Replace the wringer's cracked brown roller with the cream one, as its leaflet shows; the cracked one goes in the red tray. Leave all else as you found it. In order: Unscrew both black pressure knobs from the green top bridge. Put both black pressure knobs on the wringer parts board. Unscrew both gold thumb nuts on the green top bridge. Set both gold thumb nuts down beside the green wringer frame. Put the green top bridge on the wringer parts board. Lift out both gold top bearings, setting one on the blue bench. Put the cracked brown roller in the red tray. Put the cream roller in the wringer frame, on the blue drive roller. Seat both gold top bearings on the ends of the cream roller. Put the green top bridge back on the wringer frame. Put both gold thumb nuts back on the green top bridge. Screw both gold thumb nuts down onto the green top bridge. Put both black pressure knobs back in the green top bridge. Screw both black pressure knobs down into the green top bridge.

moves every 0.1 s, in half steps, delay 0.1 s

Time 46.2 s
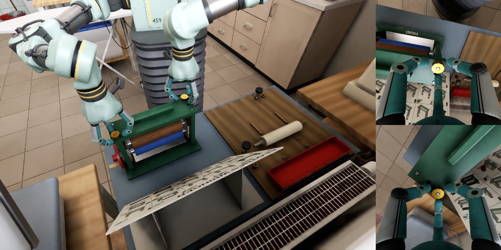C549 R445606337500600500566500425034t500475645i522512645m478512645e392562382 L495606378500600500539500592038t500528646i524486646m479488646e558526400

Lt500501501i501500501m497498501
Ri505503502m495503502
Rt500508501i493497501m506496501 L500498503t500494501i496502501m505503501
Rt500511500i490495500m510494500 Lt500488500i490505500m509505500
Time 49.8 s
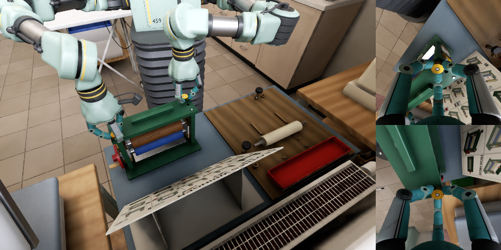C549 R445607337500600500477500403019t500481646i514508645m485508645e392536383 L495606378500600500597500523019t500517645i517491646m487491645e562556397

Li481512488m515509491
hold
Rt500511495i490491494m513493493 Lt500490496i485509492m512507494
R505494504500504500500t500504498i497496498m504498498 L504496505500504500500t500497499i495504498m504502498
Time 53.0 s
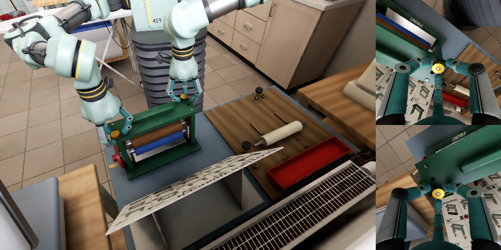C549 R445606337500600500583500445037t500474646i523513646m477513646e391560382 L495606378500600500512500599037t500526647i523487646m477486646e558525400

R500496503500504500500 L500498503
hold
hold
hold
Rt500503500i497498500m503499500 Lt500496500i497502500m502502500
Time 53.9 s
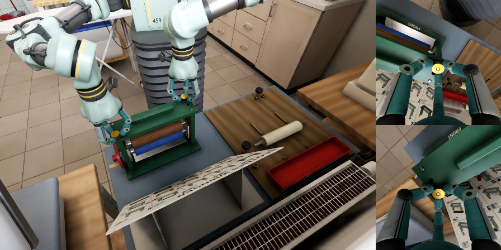C549 R445606338500600500581500442023t500480647i517510647m484509646e391560382 L495606378500600500516500599022t500518647i517489648m484491647e558525400

Rt500511494i485491490m513492492 Lt500493497i491506496m506504497
Rt500514493i483489489m515491491 Lt500486494i483511491m514508492
Rm514493492
R500496503500492500500 L502498501500492500500
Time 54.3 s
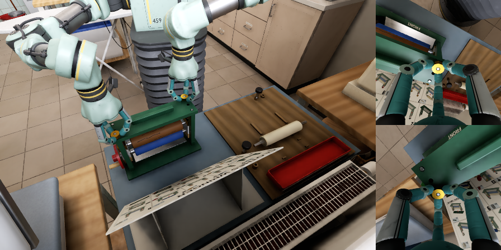C549 R445606337500600500581500442020t500481645i516509645m486508644e391560382 L495606378500600500516500599020t500518647i516490647m486492646e558525400

R500496503500450500500t500508496i490494494m507496496 L502498501500452500500m511507494
R500494503500404500500 L502496501500404500500i485510492
R502494501498368499500m508496496 L502496501500368500500t500487494e509528495
R502494501498354499500i490492495 L502496501499354502500
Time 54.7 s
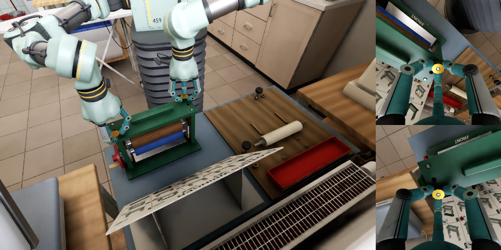C549 R445606338500600500598500482021t500481645i515510645m485508644e391557382 L495606378500600500473500596019t500518647i516491647m486491646e559527399

R502494501498350499500t500509496i488491494m511495495 L502496501499348502500t500485493i483510491m513509493
R502494501498348499500t500511495i486490492m513494494 L502498501500348500500t500483492i481511489m515510491
R502494501500348500500t500512494i484488490m514493492 L502498501500348500500t500482491i479512488m517511490
R502496501500348500500 L502496501500348500500i480512488
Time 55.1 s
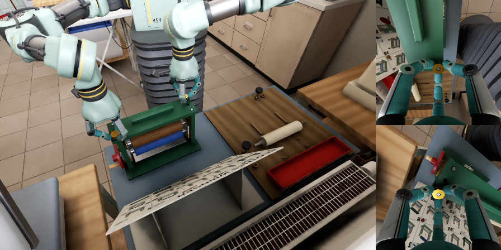C549 R445606338500600500576500565020t500482645i515510645m485508645e390551382 L495606379500600501408500540019t500518647i515491646m486492646e560532399

R502494501498348499500i485488490 L503496500498348499500m517511489
R502494501498348499500 L503496500498348499500
R500494503498348499500 L503498500498348499500
R502494501498350499500 L503496500500348500500
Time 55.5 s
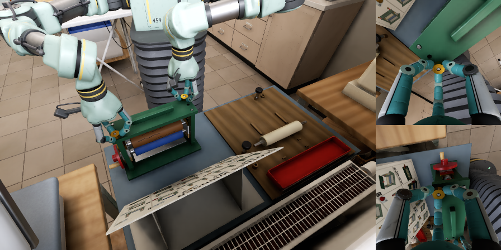C549 R445606338500600500497500600020t500482645i515510645m485508644e390546382 L495606379500600500411500454019t500518647i515490646m485492646e561536398

R502494501498350499500 L503496500500348500500
R502494501498348499500 L504496501500348500500i482514488
R502494501498348499500 L504496501498348499500
R502494501498348499500 L504496501498348499500
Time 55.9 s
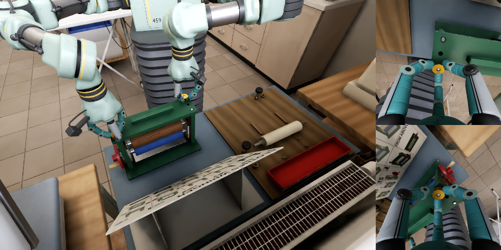C549 R445606338500600500421500561020t500482645i515509645m484508645e390542382 L495606379500600500480500402019t500517647i515490646m485492646e562541398

R502494501498348499500 L504498501500348500500
R502494501497348500500 L504496501500348500500
R502494501497348500500i487488491m516494492 L504496501500348500500
R503494502498348499500e510490497 L504496501500348500500
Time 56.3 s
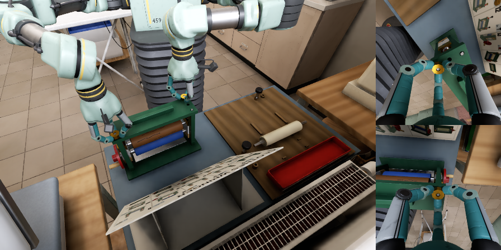C549 R445606338500600500403500477020t500481645i515509645m484508644e391539383 L495606378500600500563500422019t500517647i515490646m485491646e562547397

R503494502500348500500 L504496501500348500500
R503494502500348500500 L505496504500348500500e498546499
R503494502498348499500 L505496504500348500500
R503494502498356499500 L505496504500356500500i481516488m517514489
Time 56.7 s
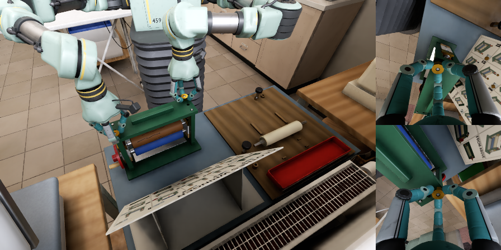C549 R445606338500600500456500410020t500481645i515508645m485508644e391537383 L495606378500600500600500500019t500516646i516490647m486490646e562554397

R503494502498398499500 L503496502500396500500
R503494502500446500500
Rt500513494i486491492m514493493
L502496504500496500500
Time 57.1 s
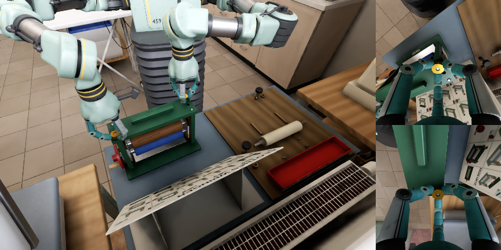C549 R445606338500600500500500400020t500481645i516507645m485509644e392535383 L495606378500600500590500544019t500517647i517490647m487491646e562558397

hold
hold
R503494502500504500500t500507497i492495496m507496496 L502498504500504500500t500491496i490508495m508507495
R503494502500514500500t500501500i499500500m501500500 L502498504500516500500t500499500i499500500m501500500
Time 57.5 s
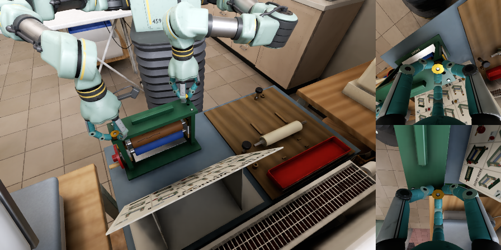C549 R445606337500600500500500400020t500481645i516508645m485508645e392535383 L495606378500600500590500544019t500517647i517490647m486491646e562558397

R503494502500556500500t500499500i501501500m499501500 L502498504500556500500t500501500i501499500m499499500
R502496504499600502500t500498500i502501500m498501500 L503498502500600500500t500503500i502499500m498499500
R500498503499632502500t500497499i503502499m498501499 L503498502500634500500t500504499i504500499m498498499
R499500504500646500500 L500498503500646500500t500508500i506498500m494497500
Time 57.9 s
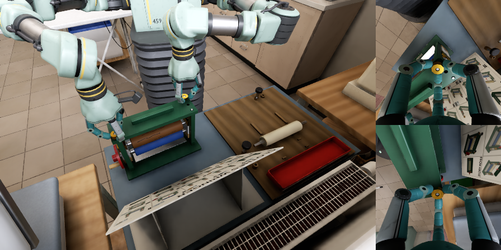C549 R445606337500600500455500411026t500478645i518509645m482511645e392536383 L495606378500600500600500499026t500520647i519489647m483489646e562553397

R499498504500650500500i502501500m499500500 L500496503500650500500t500506500i505498500m493497500
R499498504502650501500 L500496503499650502500i503498500
R500498503502650501500t500499501i502501501m498501501 L500496503499650502500
R500498503502650501500t500498501i502502501m497501501 L502498504500650500500m499500501
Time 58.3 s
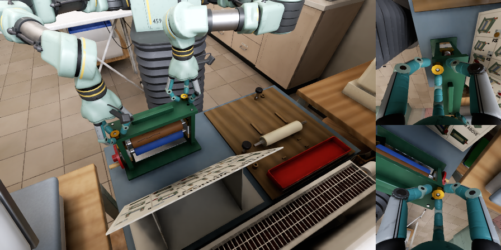C549 R445606338500600500403500478029t500477645i520510645m481511645e391539383 L495606378500600500563500422037t500526647i523486647m477486646e563546397

R502498504500652500500t500498501i503503501m497502501e502528494 L500498503500650500500
R500496503499652502500t500498501m497501501 L500498503500650500500
R500498503499650502500m498501501 L500496503500650500500e494474501
R500498503502650501500 L500496503500652500500
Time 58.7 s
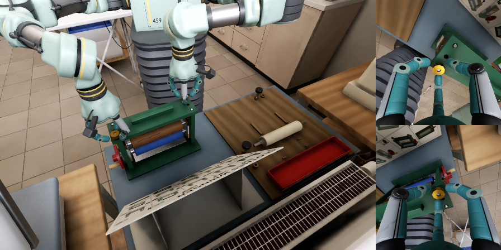C549 R445606337500600500421500562035t500474646i522513646m478513646e390543382 L495606378500600500480500402038t500526647i523486647m477487647e562540398

R502498504502650501500t500499500 L500498503500652500500
R500496503500650500500 L502498501499650502500
R500498503499650502500 L502498501499650502500
R500498503500650500500 L502496501500650500500
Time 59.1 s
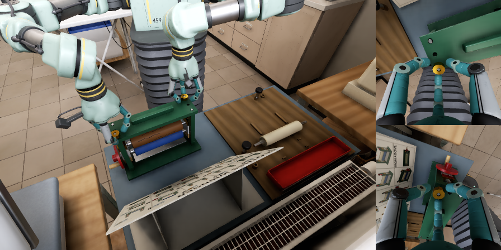C549 R445606338500600500497500600037t500474646i523513646m477513647e390546382 L495606378500600500411500454038t500526647i523486647m477487647e561535398

R503498502502652501500 L500496503500650500500
R500498503502652501500e508534496 L500496503500650500500
R500496503502650501500 L502498504500650500500
R500498503502650501500 L502498504500650500500
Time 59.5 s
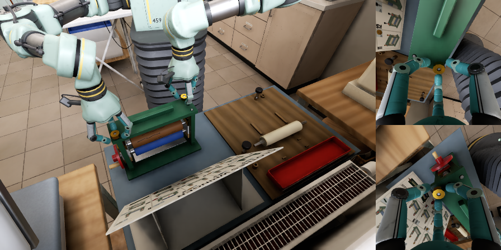C549 R445606337500600500576500565037t500473646i523513646m477513647e390551382 L495606378500600500408500539038t500526647i523486647m477487647e560531399

R502496504502650501500 L500498503500650500500
R502498504500650503500 L502498501500652500500
R502498504500650503500 L502498501500652500500
R502498501499642502500 L502498501500642500500
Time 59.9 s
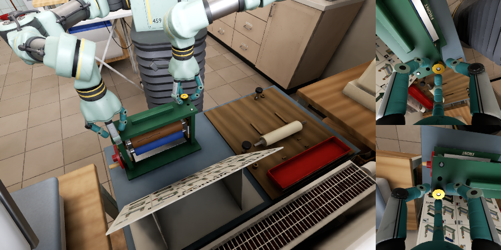C549 R445606338500600500599500483037t500473646i523513646m477513647e391556382 L495606378500600500472500596038t500526647i523486647m477487647e559527400

R502498501500602500500 L500496503500602500500
R500496503
R500496503500520500500
hold
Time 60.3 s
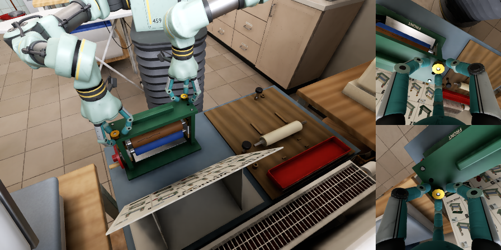C549 R445606338500600500581500442037t500473646i523513646m477513647e391558382 L495606378500600500516500599038t500526647i523486647m477487647e558525400

hold
hold
Rt500508500i494497500m507496500 Lt500491500i492505500m508505500
Rt500511500i491495500m510495500 Lt500498499i497502499m503502499
Rt500502499i497499499m504498498 Lt500492497i490506496m510506496
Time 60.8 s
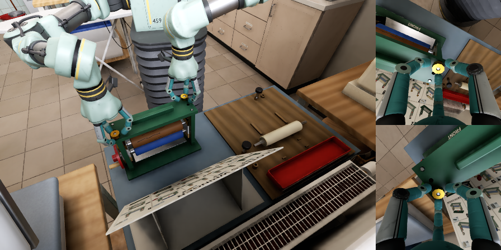C549 R445606337500600500581500441026t500480647i518511646m482510647e391558382 L495606378500600500516500599028t500521647i519489647m481489647e558525400

Rt500506497i491495496m509495495 Lt500495500i495503500m505503500
Rt500511494i486492492m514491491 Lt500497501i498501501m503501501
Rt500515494i482489490m518489490 Lt500500499i498501499m502501499
Rt500513494i483490490 L503500502t500494496i490506494m510505494
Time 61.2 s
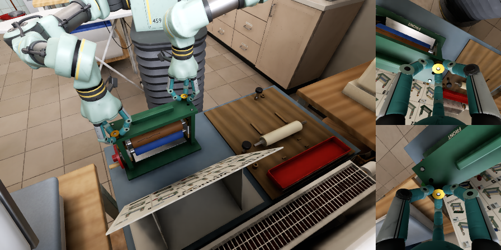C549 R445606337500600500581500441020t500482645i516509645m485508645e391558382 L495606378500600500516500599022t500519646i517490647m484491647e558525400

Rm517491490 Lt500488493i483510489m517509489
R502496504500472500500 L503498502500474500500t500487493i482510489m517509489
R502496504500426500500 L502498504500426500500m516508491
R502496504498382499500 L500496503500384500500t500488495
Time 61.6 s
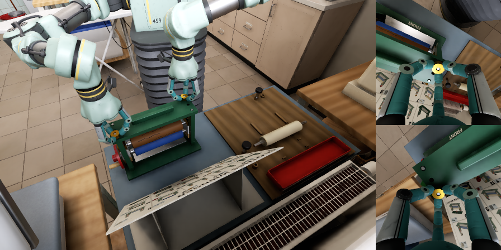C549 R445606337500600500589500454019t500482645i515509645m485507645e391557382 L495606378500600500501500600019t500518644i516491645m486492645e559526400

R502496504498360499500 L500496503500360500500
R500496503498352499500 L500496503500352500500
R500496503500350500500m518493491e501476498 L502496501500348500500
R500496503500348500500 L502496501498348499500
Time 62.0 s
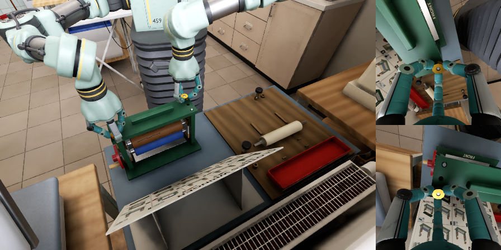C549 R445606338500600500593500536019t500482645i515509645m485507645e390552382 L495606379500600501427500568019t500518645i516492645m485492645e560529399

R500496503498348499500 L502496501498348499500e506528495
R500496503498348499500 L502496501498348499500
R500496503498348499500 L502498501499348502500
R500496503500348500500 L503496500499348502500
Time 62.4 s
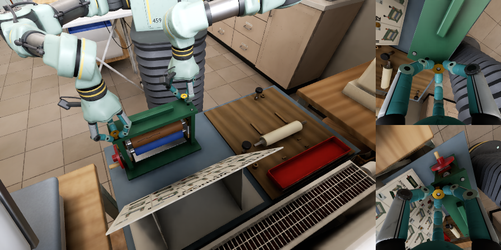C549 R445606338500600500531500595019t500482645i515510645m485508645e390548382 L495606379500600500401500486019t500518645i515491645m485493645e561533399

R500496503500348500500 L503496500500348500500
R502496501498348499500i484489490m519493489 L503496500500348500500
R500496500498350499500 L503498500498348499500
R500496500498350499500 L503498500498348499500
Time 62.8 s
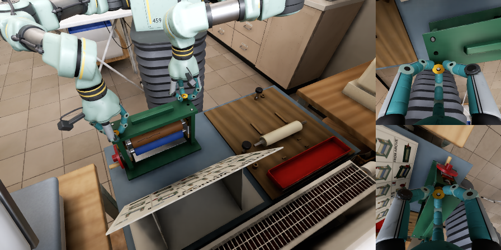C549 R445606338500600500445500584019t500482645i515509645m485508645e390544382 L495606379500600500449500414019t500518645i515491645m485493645e562538398

R500496500498348499500 L504496501500348500500
R500496500498348499500 L504496501500348500500
R500496500498348499500 L504498501500348500500t500488494i484510490m518507490
R502496501497348500500 L504496501500348500500e502546497
